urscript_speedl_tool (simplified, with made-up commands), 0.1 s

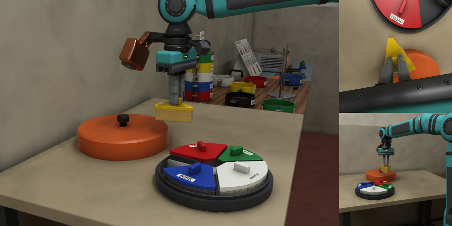R 19 206 848, 0 100 1, -56 1 -83, 11. Camera 354, 0 28 96, 100 -1 0

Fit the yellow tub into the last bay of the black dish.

speedl(in_tool([0.119, 0.256, 0.017, 0.02, -0.06, -0.87]), a=5)
rq_move(240)
